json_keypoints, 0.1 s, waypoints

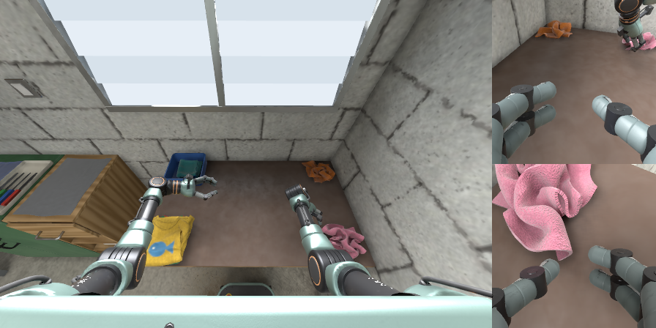R 411 -344 53, -32 -56 -77, -68 70 -22, 26, tips 0 -22 146, 12 21 147, -12 21 146. L 541 153 190, 20 -92 -34, -98 -21 0, 32, tips 0 25 146, 12 -24 146, -12 -24 146. Base. Head 0 50. Camera 131 1 858, 64 0 -77, 0 -100 0
{"right": {"points": [449.7, -277.1, 144.8, 427.0, -360.2, 58.1, 395.8, -328.3, 47.8], "thumb": [0.0, -21.8, 145.6], "index": [11.5, 20.9, 146.9], "middle": [-11.5, 21.3, 146.2]}, "left": {"points": [517.5, 263.4, 231.5, 515.7, 147.6, 190.5, 566.7, 158.6, 190.5], "thumb": [0.0, 25.3, 145.6], "index": [11.5, -23.9, 146.3], "middle": [-11.5, -24.0, 146.5]}, "base": [0.0, 0.0, 0.000], "head": [0.001, 0.874]}

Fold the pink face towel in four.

{"right": {"points": [456.2, -274.7, 127.3, 436.7, -357.6, 39.7, 396.4, -334.5, 39.2], "thumb": [0.0, -22.2, 144.8], "index": [11.5, 20.6, 147.2], "middle": [-11.5, 22.3, 146.2]}, "left": {"points": [518.3, 262.9, 232.9, 516.3, 147.5, 190.9, 567.6, 158.4, 191.2], "thumb": [0.0, 25.4, 145.6], "index": [11.5, -23.9, 146.1], "middle": [-11.5, -22.7, 146.3]}, "base": [-0.1, 0.0, 0.000], "head": [0.001, 0.857]}
